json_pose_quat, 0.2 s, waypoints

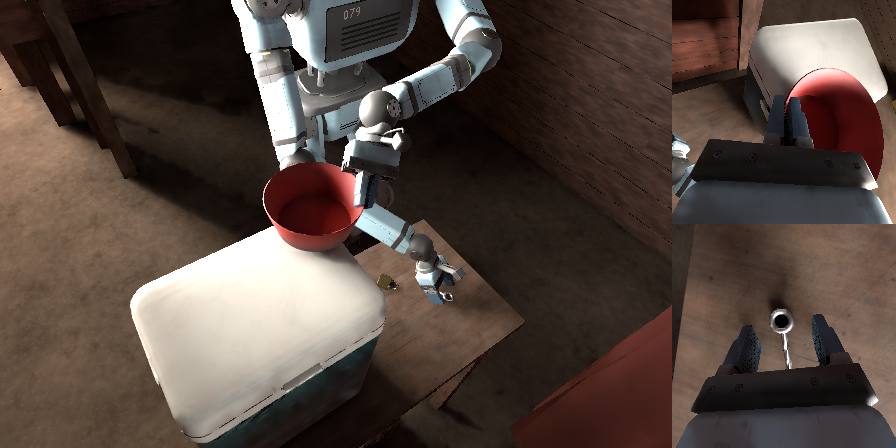R 702 -89 21, 56 25 -79, 41 -91 0, 65. L 632 -382 516, 60 -58 -55, -54 -80 25, 5. Camera 1025 -732 1089, -51 37 -78, 55 83 4
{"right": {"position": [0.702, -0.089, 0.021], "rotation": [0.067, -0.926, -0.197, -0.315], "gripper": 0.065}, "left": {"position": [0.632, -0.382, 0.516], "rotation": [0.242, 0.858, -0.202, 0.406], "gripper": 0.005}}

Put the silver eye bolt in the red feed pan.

{"right": {"position": [0.703, -0.089, 0.019], "gripper": 0.025}, "left": {"rotation": [0.243, 0.858, -0.202, 0.405], "gripper": 0.000}}
